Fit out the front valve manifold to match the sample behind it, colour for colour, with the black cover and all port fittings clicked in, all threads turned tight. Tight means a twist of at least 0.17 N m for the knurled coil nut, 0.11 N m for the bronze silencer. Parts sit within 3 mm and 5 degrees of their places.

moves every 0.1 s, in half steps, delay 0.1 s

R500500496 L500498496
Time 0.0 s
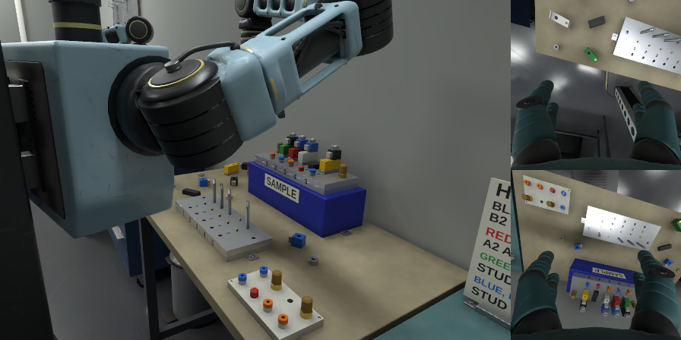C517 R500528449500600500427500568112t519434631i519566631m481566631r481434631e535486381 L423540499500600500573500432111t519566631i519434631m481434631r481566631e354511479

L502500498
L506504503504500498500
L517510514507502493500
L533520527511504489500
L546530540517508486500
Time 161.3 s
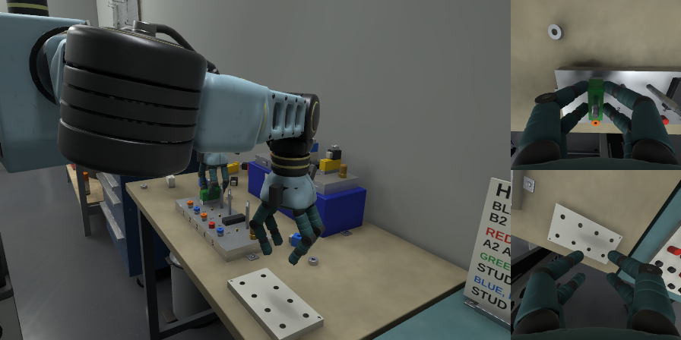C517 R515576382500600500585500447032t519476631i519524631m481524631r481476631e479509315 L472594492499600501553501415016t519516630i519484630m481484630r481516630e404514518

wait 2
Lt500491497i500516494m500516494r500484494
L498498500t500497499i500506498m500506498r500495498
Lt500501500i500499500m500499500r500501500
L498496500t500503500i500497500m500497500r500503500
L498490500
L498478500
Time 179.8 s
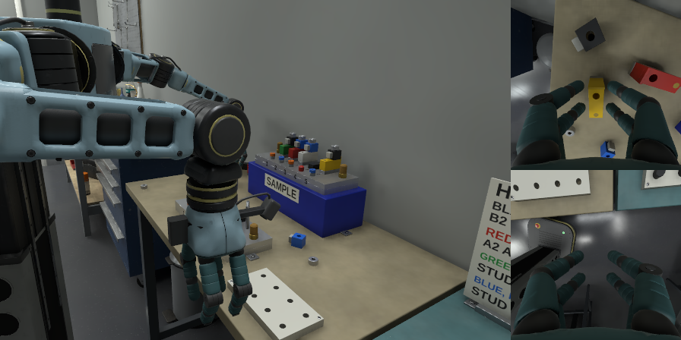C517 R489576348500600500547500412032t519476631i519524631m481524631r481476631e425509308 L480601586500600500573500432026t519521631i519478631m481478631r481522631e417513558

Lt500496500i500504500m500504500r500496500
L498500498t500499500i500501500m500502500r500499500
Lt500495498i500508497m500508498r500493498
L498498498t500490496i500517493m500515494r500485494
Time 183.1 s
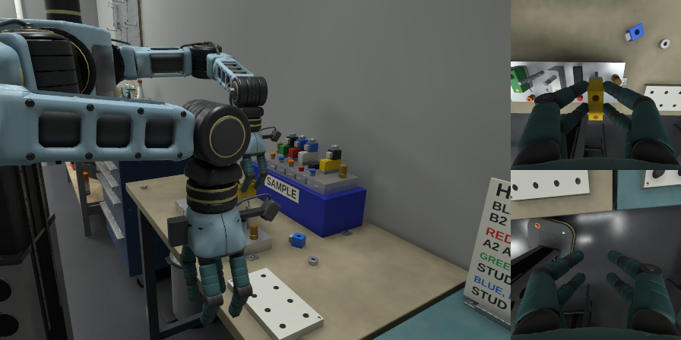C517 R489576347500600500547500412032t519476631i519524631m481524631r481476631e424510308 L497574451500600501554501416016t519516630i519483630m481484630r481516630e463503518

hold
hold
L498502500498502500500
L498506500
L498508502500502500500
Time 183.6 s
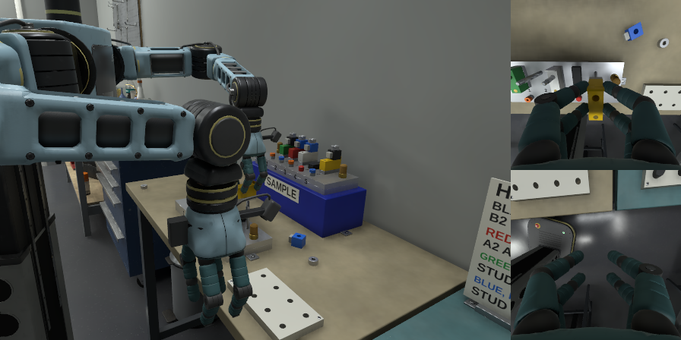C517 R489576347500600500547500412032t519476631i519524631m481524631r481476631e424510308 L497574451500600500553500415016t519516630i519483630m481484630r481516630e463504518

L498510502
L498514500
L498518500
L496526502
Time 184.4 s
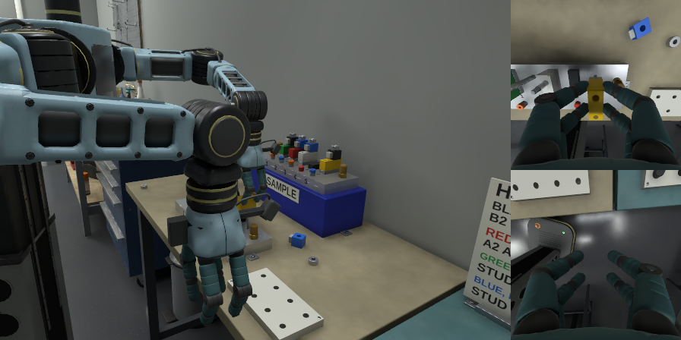C517 R489576347500600500547500412032t519476631i519524631m481524631r481476631e424510308 L497584451499600500553501415016t519516630i519483630m481484630r481516630e464508517

L496554500
L496542500
L498532500
L498522500
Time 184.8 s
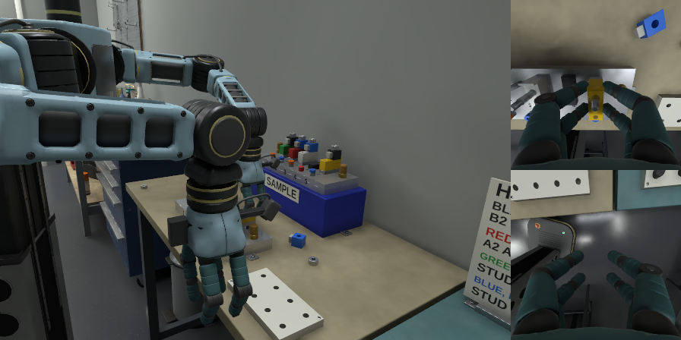C517 R489576347500600500547500412032t519476631i519524631m481524631r481476631e424510308 L497592451499600500553501415016t519516630i519483630m481484630r481516630e464512516

L498518500
hold
hold
hold
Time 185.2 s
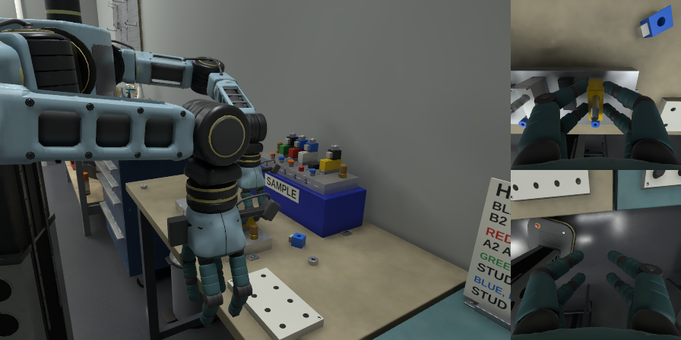C517 R489576347500600500547500412032t519476631i519524631m481524631r481476631e424510308 L497594451499600500552501415017t519516630i519483630m481483630r481516630e464514515

Lt500491497i500516494m500515494r500486494
Lt500497499i500505498m500505498r500495498
L498498500t500501500i500499500m500499500r500501500
L498496500t500503500i500497500m500497500r500503500
L496490502
L496478502
L497460506500498500500
L497440514500496500500t500503500i500498500m500497500r500503500
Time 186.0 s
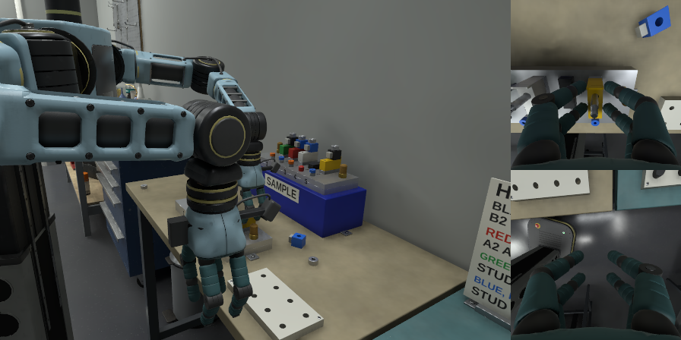C517 R489576347500600500547500412032t519476631i519524631m481524631r481476631e424510308 L497592451500600500553500415023t519519630i519480630m481480630r481519630e464512516

L499420534500488500500t500504501i500497501r500504501e489454535
L498408560500478500500t500504501m500497501r500504501e477446552
L499404597500466500500i500498501
L498406625500456500500i500498500
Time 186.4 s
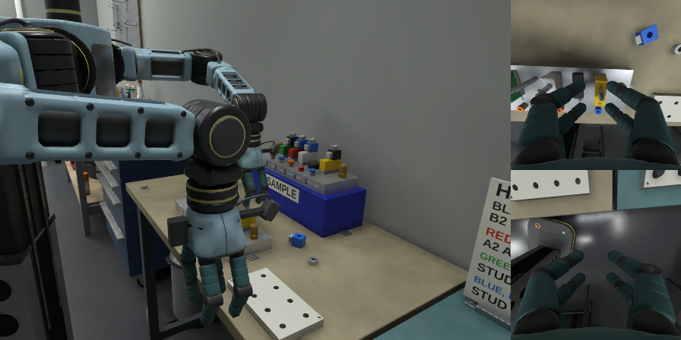C517 R489576347500600500547500412032t519476631i519524631m481524631r481476631e425509308 L497579457500600500559500420029t519523631i519477631m481477631r481523631e460504525

L500420643500450502500t500501500m500499500
L499438653500446502500
L501460655500446502500
L499478657502446502500
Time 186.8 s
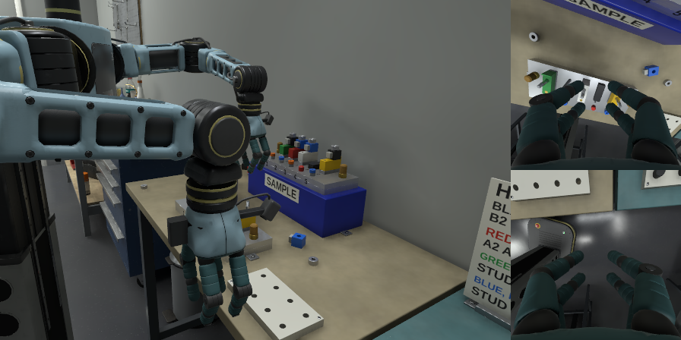C517 R489576347500600500547500412032t519476631i519524631m481524631r481476631e424509308 L497566481500600499580499440032t519524631i519476631m481476631r481523631e447499541

L502490659502444502500
L502498661502444502500e425504554
L502500661502444502500e428502545
L500502661502444500500e435504536
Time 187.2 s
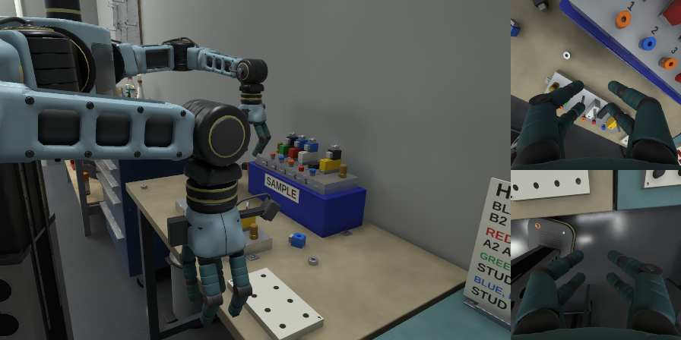C517 R489576347500600500547500412032t519476631i519524631m481524631r481476631e424509308 L498564507500600499595500468032t519524631i519476631m481476631r481523631e434500551

L502508663502444500500e441506530
L502520663502444500500
L502542663502444500500
L500566665502444500500
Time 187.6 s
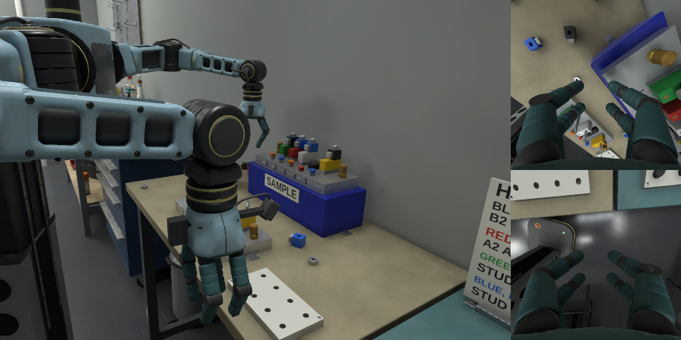C517 R489576347500600500547500412032t519476631i519524631m481524631r481476631e424509308 L498566534500600499600500500032t519524631i519476631m481476631r481523631e425502556

L502590665502444500500
L500606663502444500500
L499606653504448500500
L499598635504454500500
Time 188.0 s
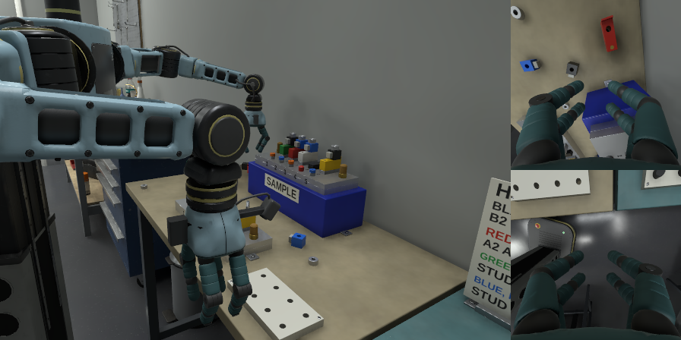C517 R489576348500600500547500412032t519476631i519524631m481524631r481476631e424509308 L499581561499600498595501531032t519524631i519476631m481476631r481523631e426508555

L498574603504466500500
L497552571504478498500
L498528538504488498500
L498512518
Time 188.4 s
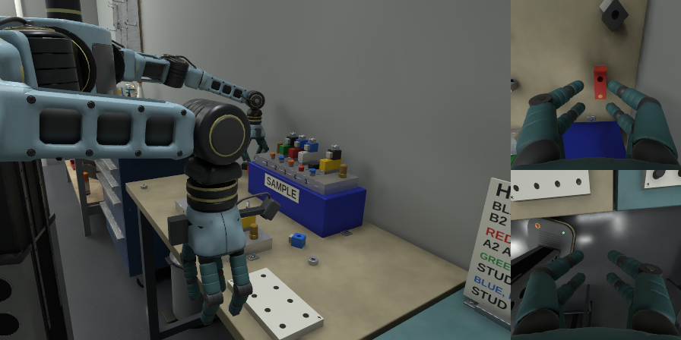C517 R489576348500600500547500412032t519476631i519524631m481524631r481476631e424509308 L499593577499600498587501549032t519524631i519476631m481476631r481523631e431513553

hold
hold
hold
L498508500
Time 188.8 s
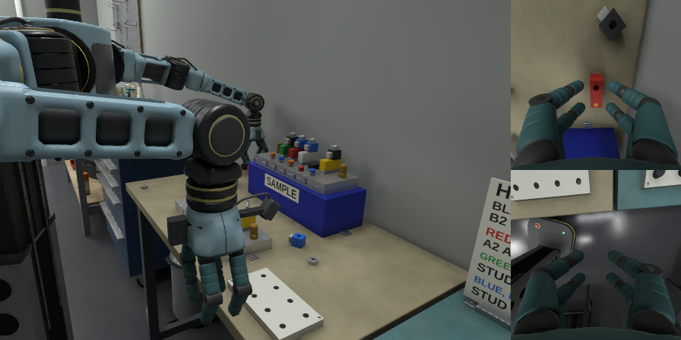C517 R489576348500600500547500412032t519476631i519524631m481524631r481476631e424509308 L499594579500600500587500550032t519524631i519476631m481476631r481523631e431514553

L498516500
L498528500
L498532500
L498530500
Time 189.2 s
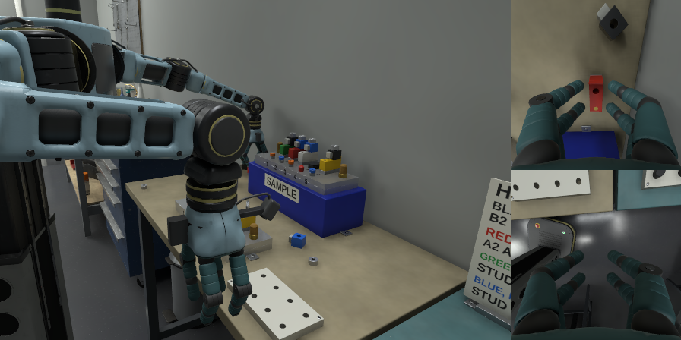C517 R489576348500600500547500412032t519476631i519524631m481524631r481476631e424509308 L499598579500600500587500550032t519524631i519476631m481476631r481523631e433516552

L498524500t500495500i500505500m500505500r500495500
L498514500
L498508500t500495500i500505500m500505500r500495500
L498502498t500496500i500505500m500505500r500496500
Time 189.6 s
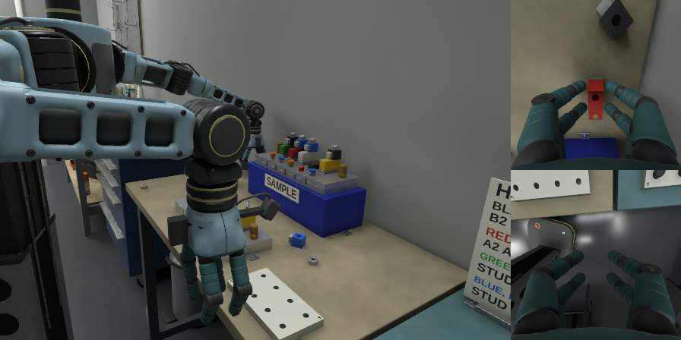C517 R489576348500600500547500412032t519476631i519524631m481524631r481476631e424509308 L499601579500600500587500550024t519520631i519480631m481480631r481520631e434517551

Lt500497499i500506498m500505498r500495498
Lt500492497i500513495m500513495r500487495
Lt500487494i500520491m500520491r500480491
L498496500t500486495i500520491m500521491r500479491
L498492498t500487495
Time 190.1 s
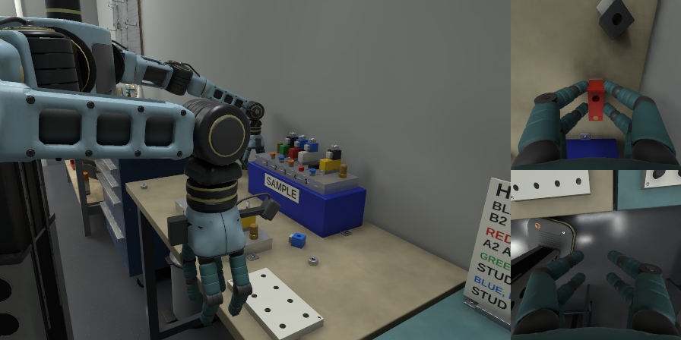C517 R489576348500600500547500412032t519476631i519524631m481524631r481476631e424509308 L499602579500600500587500550016t519516630i519483630m481483630r481516630e434517551

L491488487500504500500
L483484474500510500500i500520491
L471472447500524500500
L460460420500536500500e435458533
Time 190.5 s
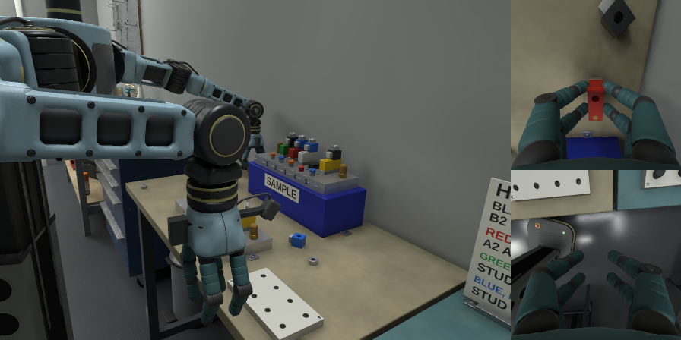C517 R489576348500600500547500412032t519476631i519524631m481524631r481476631e424509308 L498600577500600500588500548016t519516630i519483630m481484630r481516630e431516552

L447446391500550500500
L441438369498558500500
L440432357498564500500
L443430353498566500500
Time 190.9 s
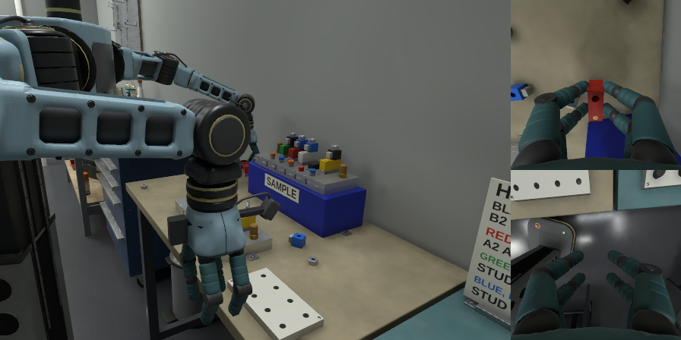C517 R489576348500600500547500412032t519476631i519524631m481524631r481476631e425509308 L490591558501600501598499520016t519516630i519483630m481484630r481516630e416508559

L449430352498568502500
L453432354498568502500
L459434353498568502500
L466438355498568502500e527482493
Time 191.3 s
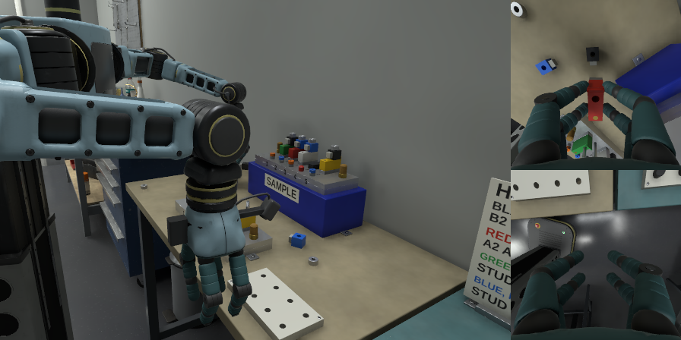C517 R489576348500600500547500412032t519476631i519524631m481524631r481476631e425509308 L482580534501600501598499482016t519516630i519483630m481484630r481516630e412506559

L472450354498568502500e551480487
L478462353498566502500e568478481
L484480353498566502500e589482469
L490492356498566502500
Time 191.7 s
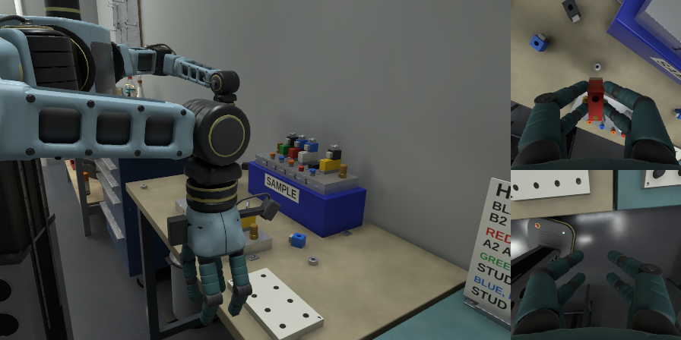C517 R489576348500600500547500412032t519476631i519524631m481524631r481476631e425509308 L478572512501600501586500450016t519516630i519483630m481484630r481516630e418504558

L495504368498562502500
L499512384496554502500
L500514414496540500500
L500512442498526500500
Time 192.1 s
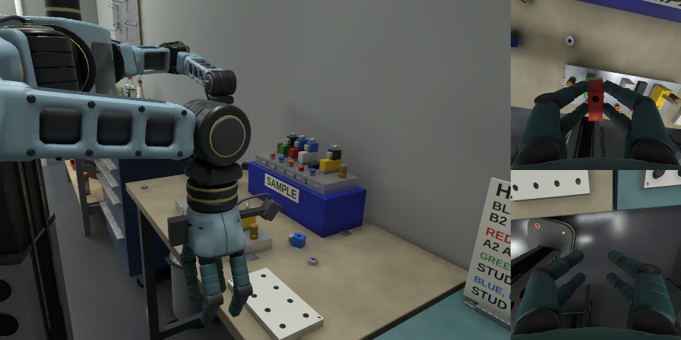C517 R489576347500600500547500412032t519476631i519524631m481524631r481476631e425508308 L477573488500600501561501421016t519516630i519483630m481484630r481516630e438502549

L499506468498514500500
hold
hold
hold
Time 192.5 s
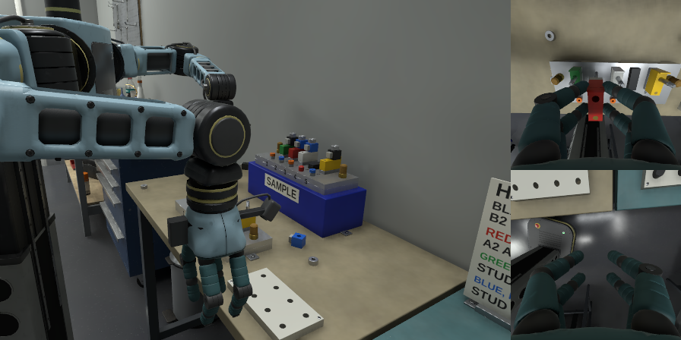C517 R489576347500600500547500412032t519476631i519524631m481524631r481476631e425508308 L478574482500600500554501416016t519516630i519483630m481484630r481516630e441503547

hold
L500500502
L502502502
L502504502500502500500
L500504500
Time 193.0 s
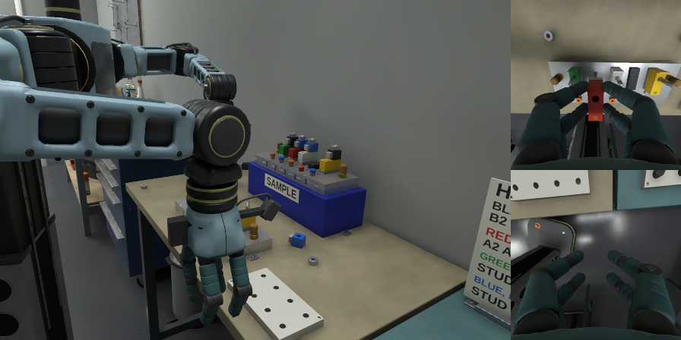C517 R489576347500600500547500412032t519476631i519524631m481524631r481476631e425508308 L478574482500600500554500416016t519516630i519483630m481484630r481516630e441503547

L498506500
L498506500
L498508502
L498508502
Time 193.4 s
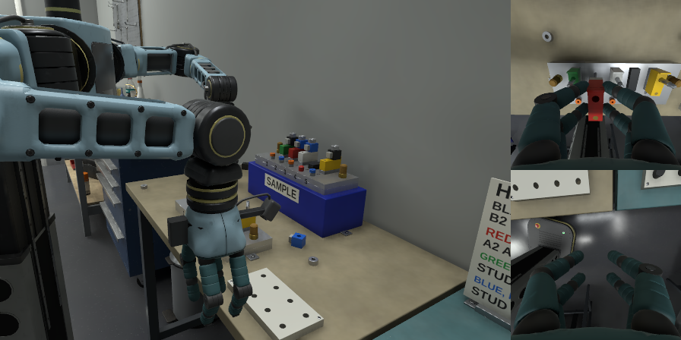C517 R489576347500600500547500412032t519476631i519524631m481524631r481476631e425508308 L478575482499600500553500415016t519516630i519483630m481484630r481516630e442504546

hold
hold
hold
hold
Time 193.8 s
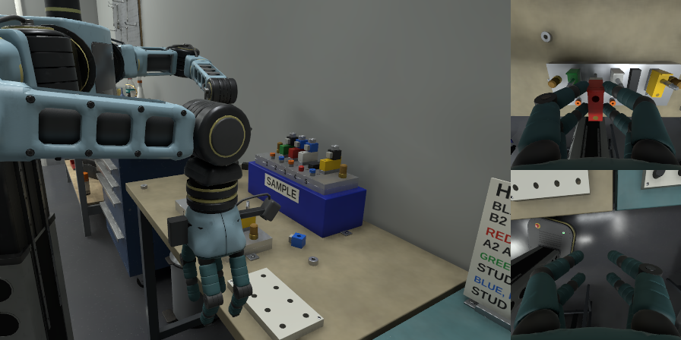C517 R489576347500600500547500412032t519476631i519524631m481524631r481476631e425508308 L478576482499600500553500415016t519516630i519483630m481484630r481516630e442504546

L496504500
L496510500
L498522500
L498532502
L498544502e509514493
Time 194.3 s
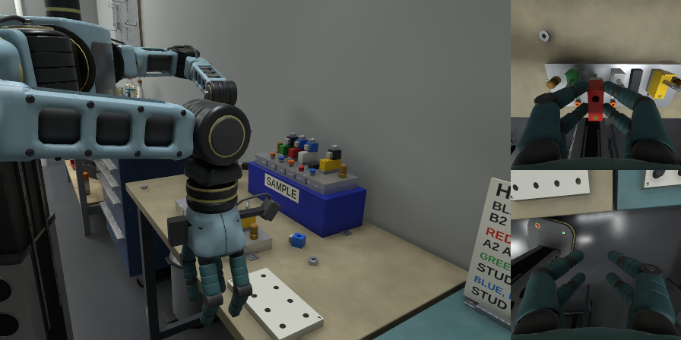C517 R489576347500600500547500412032t519476631i519524631m481524631r481476631e425508308 L478579482499600500553501415016t519516630i519483630m481484630r481516630e442505546

L498552500
L498556500
L498554500
L498544500
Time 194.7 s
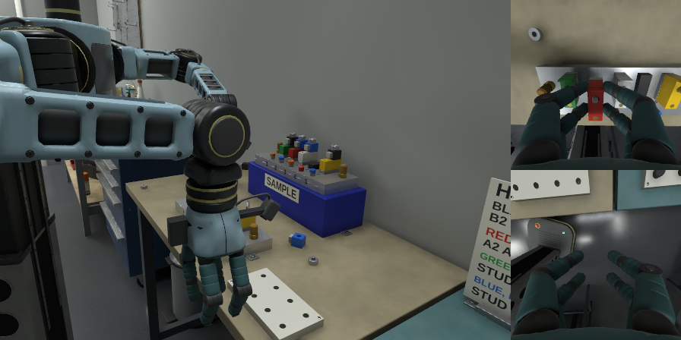C517 R489576347500600500547500412032t519476631i519524631m481524631r481476631e425509308 L478589482499600500553501415016t519516630i519483630m481483630r481516630e444509545

L498532500
L498522500
L498516500
L498510500
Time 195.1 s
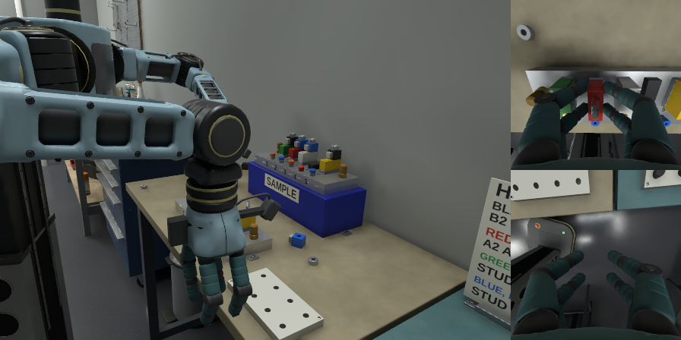C517 R489576347500600500547500412032t519476631i519524631m481524631r481476631e425509308 L478594482499600500553501415016t519516630i519483630m481483630r481516630e444511544

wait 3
Lt500494498i500510496m500511496r500490496
L498498500t499500500i500499500m500499500r500499500
Lt500502500i500498500m500498500r500502500
L498496500t500502500i500498500m500498500r500502500
L498490502
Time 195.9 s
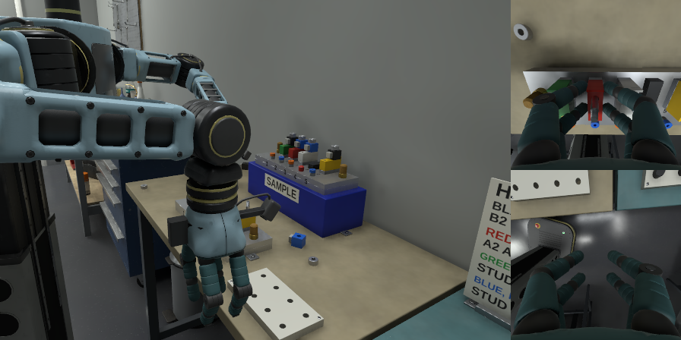C517 R489576347500600500547500412032t519476631i519524631m481524631r481476631e425509308 L478594482499600500553500415021t518518630i519481630m481481630r481518630e444511544

L498478502t500501500r500501500
L498458504500498500500
L499442508500496500500t500505500i500496500m500496500r500505500
L498428524500490500500t500506501i500495501m500495501r500506501
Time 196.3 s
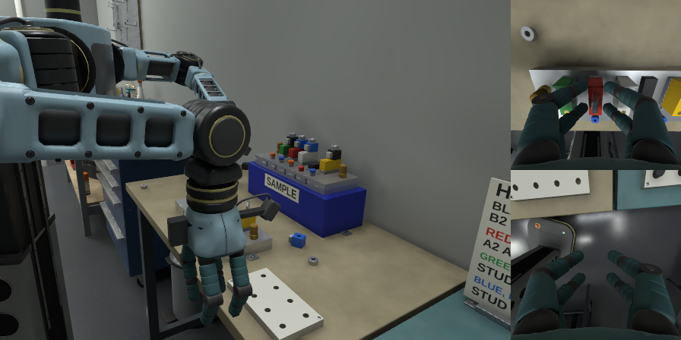C517 R489576347500600500547500412032t519476631i519524631m481524631r481476631e425509308 L478590482500600500553500415022t518519630i519480630m481480630r481519630e444510545

L501426546500480500500
L501438576500468500500t500503501i500497501m500497501r500503501
L504454602500458500500i500498500m500498500r500502500e426478543
L506474622500448500500
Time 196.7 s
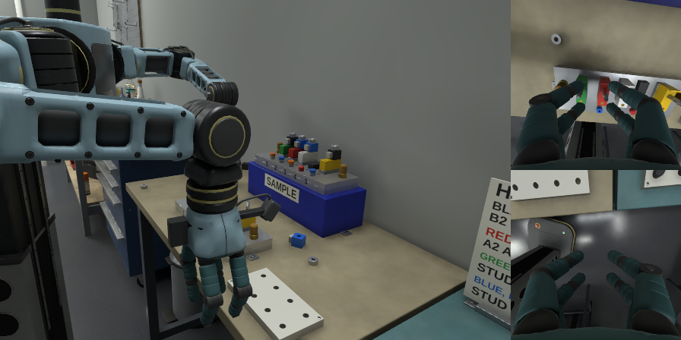C517 R489576347500600500547500412032t519476631i519524631m481524631r481476631e424509308 L479577493500600500566500425033t518525631i519475631m481475631r481524631e433505552

L507488634500444500500
L508498642502440502500
L508504644502440502500
L508518646502440500500
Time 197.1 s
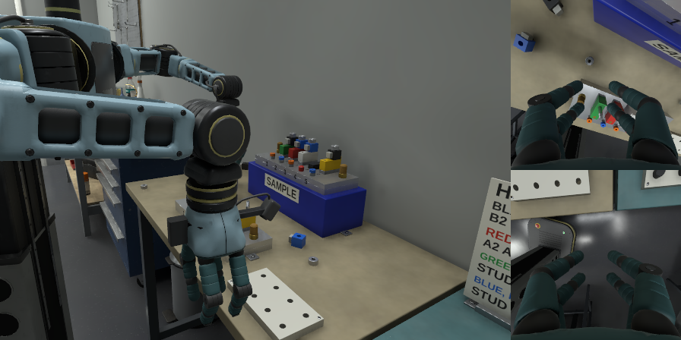C517 R489576348500600500547500412032t519476631i519524631m481524631r481476631e425508308 L481576516500600499587500451034t518525631i519475631m481475631r481525631e419505558

L508534644502440500500
L507558636502444500500
L508576624502448500500
L506584598502460500500
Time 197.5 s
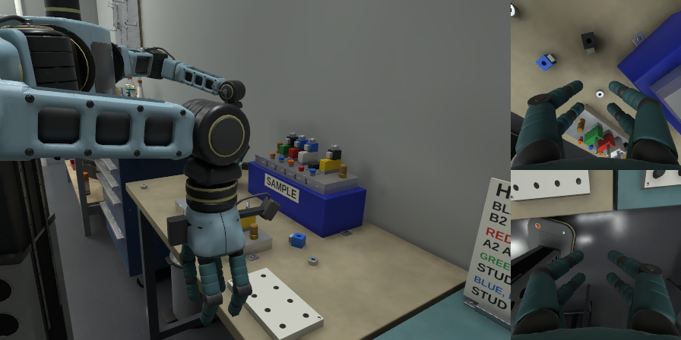C517 R489576348500600500547500412032t519476631i519524631m481524631r481476631e425508308 L482584539500600499598500482034t518525631i519475631m481475631r481525631e412507559

L503580572502470500500
L500562542
L498544520502492498500
L499524506
